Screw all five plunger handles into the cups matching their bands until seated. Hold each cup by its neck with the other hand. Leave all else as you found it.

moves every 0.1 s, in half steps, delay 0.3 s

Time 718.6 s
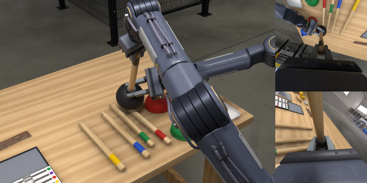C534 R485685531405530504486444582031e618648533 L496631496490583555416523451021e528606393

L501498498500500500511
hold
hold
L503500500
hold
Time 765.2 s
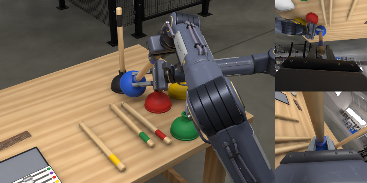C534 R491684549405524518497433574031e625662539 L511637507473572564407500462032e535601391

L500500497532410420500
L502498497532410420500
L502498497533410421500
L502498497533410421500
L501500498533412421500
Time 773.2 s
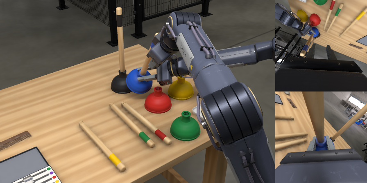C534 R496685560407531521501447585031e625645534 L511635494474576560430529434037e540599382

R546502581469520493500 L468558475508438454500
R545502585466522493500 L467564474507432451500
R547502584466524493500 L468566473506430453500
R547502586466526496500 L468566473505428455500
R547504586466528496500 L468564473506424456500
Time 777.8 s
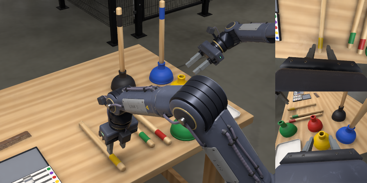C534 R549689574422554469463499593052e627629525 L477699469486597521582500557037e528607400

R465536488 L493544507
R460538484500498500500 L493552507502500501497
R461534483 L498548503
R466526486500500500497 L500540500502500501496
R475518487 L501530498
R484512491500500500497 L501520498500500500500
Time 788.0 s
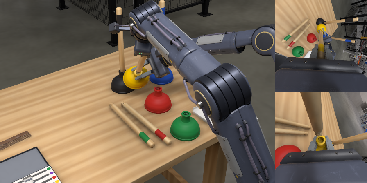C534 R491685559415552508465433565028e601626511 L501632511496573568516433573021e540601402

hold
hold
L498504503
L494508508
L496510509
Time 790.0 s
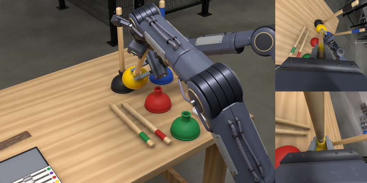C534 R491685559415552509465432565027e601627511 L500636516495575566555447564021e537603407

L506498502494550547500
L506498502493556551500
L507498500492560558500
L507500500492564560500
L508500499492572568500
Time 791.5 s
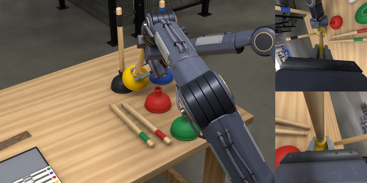C534 R491685559415552509465432565031e601627511 L503638516483571569486567427021e531604400

L503494492496522519500
L503494495
hold
L501498498
hold
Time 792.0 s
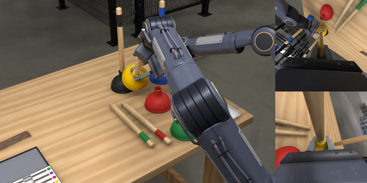C534 R491684558415552508465432565031e601626511 L503639515485569571436548440021e528606397

hold
hold
L501498498
hold
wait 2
L501498498
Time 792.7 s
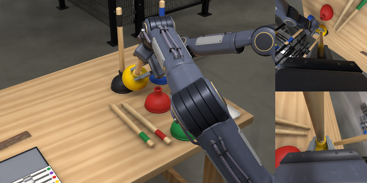C534 R491685559415552509465432565031e601627511 L503639515485569571436548440021e528606397

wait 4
R501498498502500501490 L502498497500500500511
hold
hold
hold
R501496498
hold
L502496497502484487500
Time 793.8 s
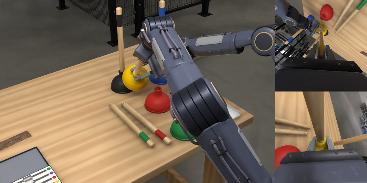C534 R491685559415552509465432564031e601627511 L503639515485569571436548440032e528606397

L500490493508452454500
L501484491511426428500
L501486491513416414500
L502488494515414413500
R501498498498500499500 L501490496516412411500
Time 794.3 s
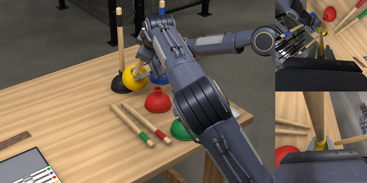C534 R491685559415552509465432564031e601627511 L503638514485570569472564429032e530605398

L502492497515414415500
L502494497515414415500
L502496497515412415500
L501498498516412414500
L503498500517412417500
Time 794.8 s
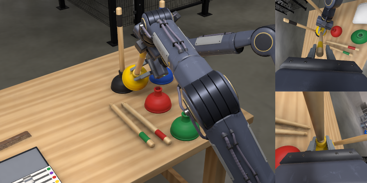C534 R491685559415552509465432565031e601627511 L503636514487572568572554457032e535602399

L501498498516412418500
L504498498515412415500
L501498498515412415500
L501498498515412415500
L501500498516412418500
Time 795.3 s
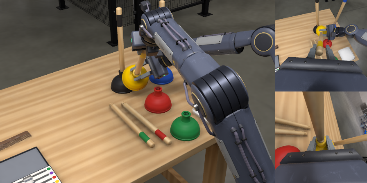C534 R491685559415552509465432565031e601627511 L503635514487572568593485533032e539601401

L501500498517412417500
L502498497516410414500
L502498497515412415500
L501498498514412417500
L501498498515412415500
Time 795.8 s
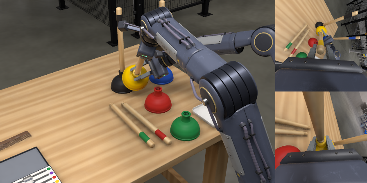C534 R491685559415552509465432565031e601627511 L503636514487572569523435572032e543599402

L501498498517412417500
L501500498516412418500
L503500500516412418500
L503498500512430433468
L502498497506462463500
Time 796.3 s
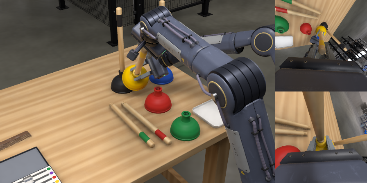C534 R491685559415552509465432565031e601627511 L503635514487572568424449540032e547598404

L502498497504488488500
L501498498501498498500
L501498498
hold
hold
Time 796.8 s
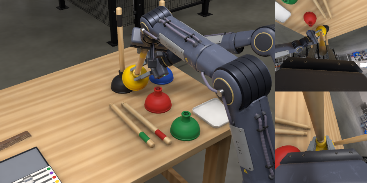C534 R491685559415552509465432565031e601627511 L503635514487572569402482501032e550598406

hold
hold
hold
L501498498499516516500
L501498498491550548500
L501498498487578574500
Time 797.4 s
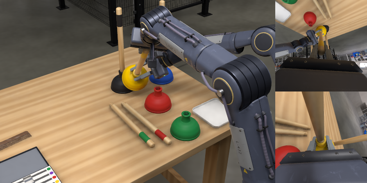C534 R491685559415552509465432564031e601627511 L503635514487572568402482501021e550598406

L501500498485588585500
L502500497484590586500
L501500498484590586500
L501500498484590586500
L501498498484590586500
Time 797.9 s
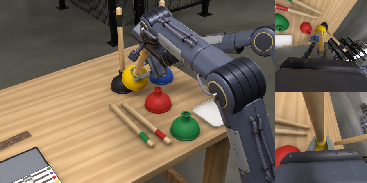C534 R491685559415552509465432565031e601627511 L503636514487572568437441550021e547598404

L501498498485588585500
R503496500 L501498498485590585500
L501500498484590586500
L501500498484590586500
L501500498482588585500
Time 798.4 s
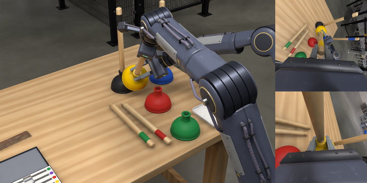C534 R491685559415552508465433565031e601627511 L503636514487572569541441569021e542599402

L501500498484590586500
L501500498484588586500
L501500498483590588500
L501498498484588586500
L501500498484588586500
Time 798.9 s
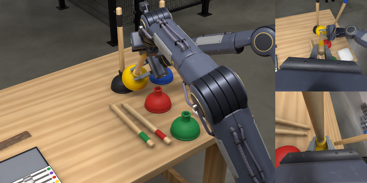C534 R491685559415552508465432565031e601627511 L503636514488571569599506511021e538601400

L501500498484590586500
L501500498483590588500
L501500498485588585500
L504500498485588585500
L504500498485588585500
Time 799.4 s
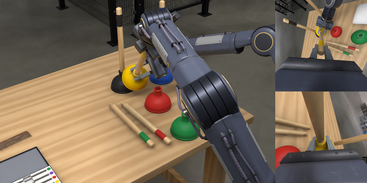C534 R491685559415552508465432565031e601627511 L503636514488572569546565440021e533603399

L503498500484590586500
L501500498482590585500
L501500498484590586500
L501500498487574571500
L501498498491542540500
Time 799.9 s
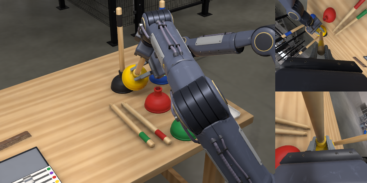C534 R491685559415552509465432565031e601627511 L503636515487572569434546440021e528606399

hold
hold
L502500497
L502500497498500499511
hold
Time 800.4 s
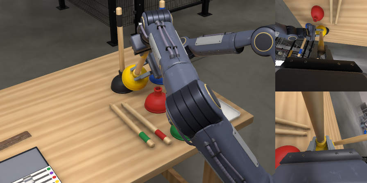C534 R491685559415552509465432564031e601627511 L503636515487571569407516466021e526608398

hold
hold
hold
hold
L501498498503482485500
L501498498510450454500
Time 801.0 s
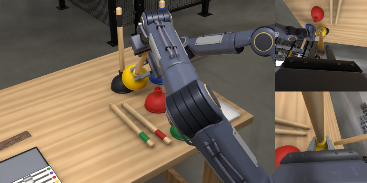C534 R491685559415552509465432565031e601627511 L503636514488572568407517466032e526608398

L501498498514422427500
L502498497514414417500
L501496498515412415500
L501498498516410414500
L501498498515408415500
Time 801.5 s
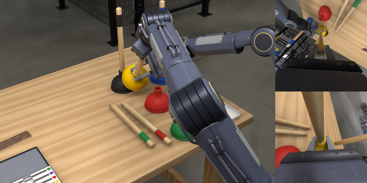C534 R491685559415552509465432565031e601627511 L503636514488572568447553434032e528606399

L504498498516408414500
L504498498515410415500
L501500498515412415500
L501498498515412415500
L501498498515410415500
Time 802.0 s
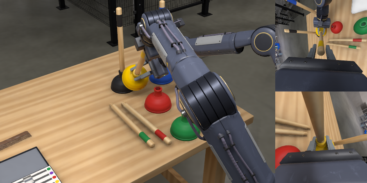C534 R491685559415552509465432565031e601627511 L503636514487572569543566439032e532604399

L501498498516410414500
L501498498516410414500
L502498497516410414500
L504498498515410415500
L501500498515412415500
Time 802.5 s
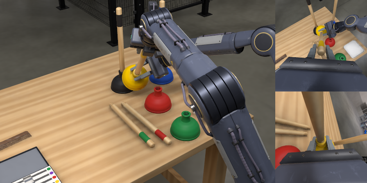C534 R491685559415552509465432565031e601627511 L503636515487572569599510508032e537602401

L501498498516410414500
L501498498514412417500
L501498498514412417500
L501500498517412417500
L502500497518410415500
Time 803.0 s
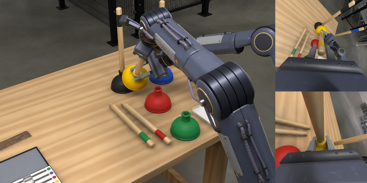C534 R491685559415552509465432565031e601627511 L503636514487572568544442569032e541600402

L502498497515412415500
L501498498515410415500
L501498498515410415500
L503498500515410415500
L501498498514426431468
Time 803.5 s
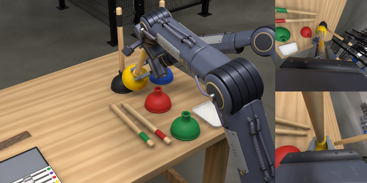C534 R491685559415552509465432565031e601627511 L503636514488572568441439553032e546599404

L501500498508462464500
L502498497
L501498498501498498500
L501498498500500500500
L501498498
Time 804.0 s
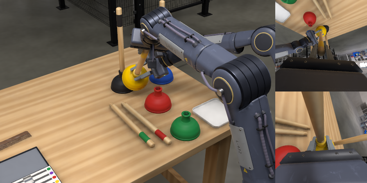C534 R491685559415552509465432565031e601627511 L503636515487572568402482501021e550598406

L501498498499516516500
L502498497491550548500
L501498498487578574500
L501498498485588585500
L501498498485588585500
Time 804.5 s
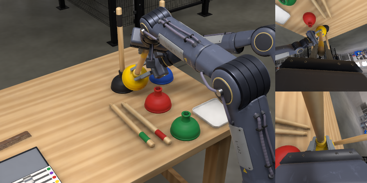C534 R491685559415552509465432565031e601627511 L503636515487572568406469516021e549598406

L501498498485590585500
L501500498484590586500
L502500497483588583500
L502500497483588583500
L501500498483590583500
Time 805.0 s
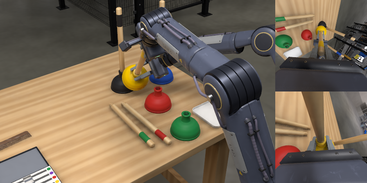C534 R491685559415552509465432565031e601627511 L503636515487572569487430571021e544599404

L501500498484590586500
L502500497482588585500
L502498497483588583500
L501500498484590586500
L501500498484590586500
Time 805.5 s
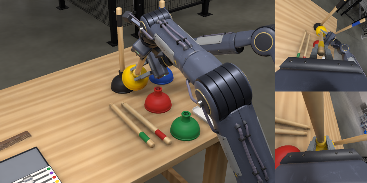C534 R491685559415552509465432564031e601627511 L503637515487571569575462553021e540600402

L501500498484588586500
L501498498484590586500
L501498498484588586500
L501500498484588586500
L501500498484588586500
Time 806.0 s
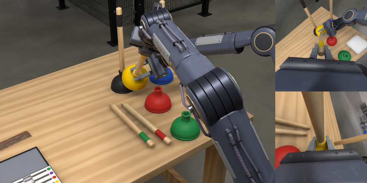C534 R491685559415552509465432565031e601627511 L503637515487572569591536480021e536602401

L501500498484590586500
L501498498485588585500
L501498498484590586500
L501498498484590586500
L501500498485588585500
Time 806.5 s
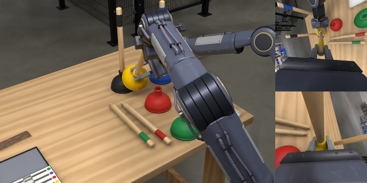C534 R491685559415553509465432565031e601627511 L503637515487572569495569427021e530605400

L502500497485588585500
L502500497487574571500
L501498498491540538500
L501498498496512512500
hold
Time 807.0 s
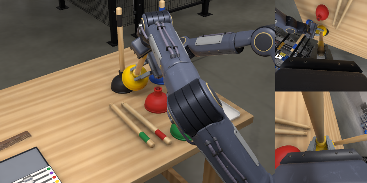C534 R491685559415552509465432565031e601627511 L503637515487571569414527456021e526607399

hold
L502498497500500500511
hold
hold
L501498498
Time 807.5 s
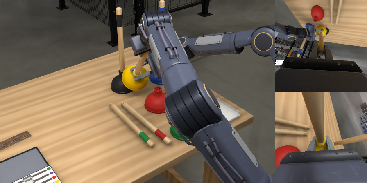C534 R491685559415552509465433565031e601627511 L503637515487571569408517465021e525608399

L501498498
hold
L501498498501484484500
L501498498508450454500
L503500500513424429500
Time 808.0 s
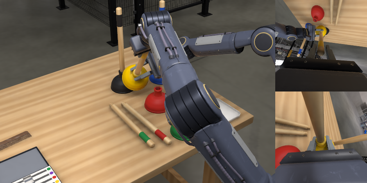C534 R491685559415552509465432565031e601627511 L502637515487571569408517465032e525608399

L504498498515412415500
L502498497516410414500
L501498498516410414500
L501498498515412415500
L501498498514412417500
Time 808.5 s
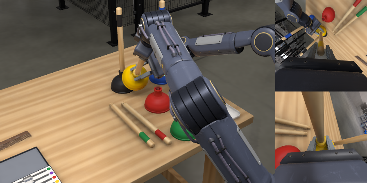C534 R491685559415552509465432565031e601627511 L503637515488572568458559431032e528606399

L504498498515412415500
L504498498515412415500
L501498498515410415500
L501498498515410415500
L501498498515412415500
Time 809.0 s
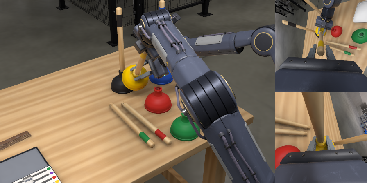C534 R491685559415552509465432565031e601627511 L503637515488572569562560449032e533604400

L501498498515412415500
L501500498514412417500
L502500497515410415500
L502498497517412417500
L501498498516410414500
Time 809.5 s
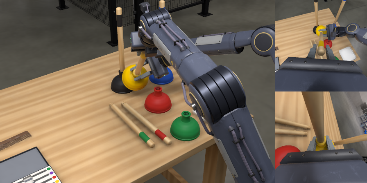C534 R491685559415552509465432565031e601627511 L502637515487572568597494524032e537602402

L501498498515410415500
L501498498516410414500
L503498500515412415500
L501498498515412415500
L501500498514412417500
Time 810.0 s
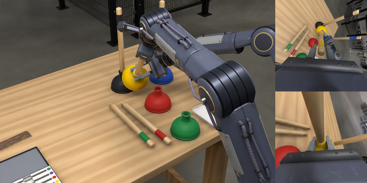C534 R491685559415552509465432565031e601627511 L503637515487572568514433573032e543600404

L502500497516408414500
L502498497517410417500
L501498498516412418500
L501498498514428431468
L501498498507460461500
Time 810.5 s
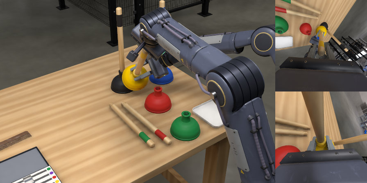C534 R491685559415552509465432565031e601627511 L503637515487572568424449540032e547599406

hold
hold
hold
hold
L503498500497516515500
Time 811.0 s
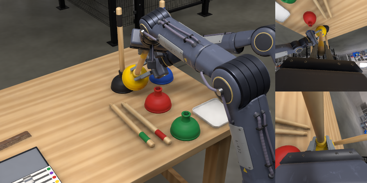C534 R491685559415552509465432565031e601627511 L502637515487572568402482501021e550598407

L503500500491548548500
L501500498487576574500
L500500497485588585500
L500498497485590585500
L501498498484590586500
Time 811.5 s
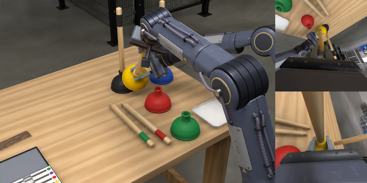C534 R491685559415552508465432565031e601627511 L503637515487572568410462523021e549598407

L503500500484590586500
L503500500484590586500
L501500498484590586500
L501500498483590583500
L501500498483586583500
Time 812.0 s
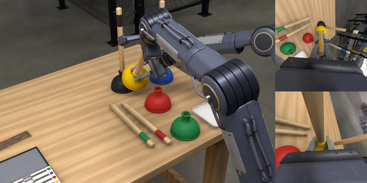C534 R491685559415552508465432565031e601627511 L503637516487572569498431572021e544599404

L501500498483588583500
L501500498484588586500
L501500498484590586500
L501500498484588586500
L501500498483586583500
